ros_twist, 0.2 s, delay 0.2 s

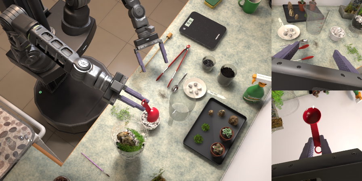R 727 -191 1295, 96 14 -25, -12 99 9, 21. L 602 102 1037, 69 -42 -60, -52 -85 0, 108. Camera 959 -575 2375, -24 35 -91, 83 56 -1

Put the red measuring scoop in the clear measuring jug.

right_twist: {linear: {x: 0.080, y: 0.194, z: -0.081}, angular: {x: -0.14, y: 0.36, z: 0.15}}
right_gripper: {position: 0.000}
left_twist: {linear: {x: 0.000, y: 0.008, z: -0.001}, angular: {x: 0.00, y: 0.00, z: 0.00}}
left_gripper: {position: 0.108}
